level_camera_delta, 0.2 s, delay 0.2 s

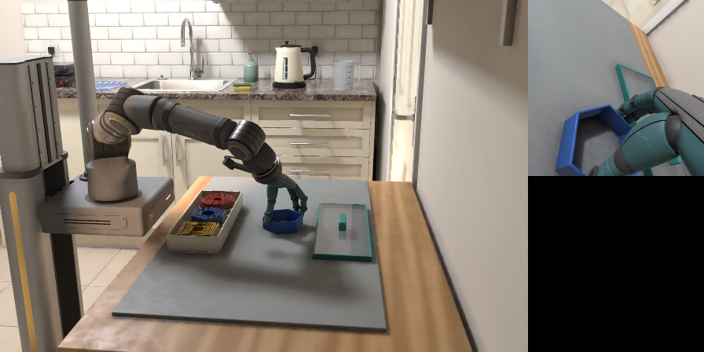R 36 451 1211, 0 100 0, 79 0 62, 79, tips 12 -7 103, 18 83 105, 3 85 105. Base. Camera 487, 0 28 96, 100 1 0

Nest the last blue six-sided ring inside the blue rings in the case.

R497476500500500500483t500508502i500493501m500498500 B500500500
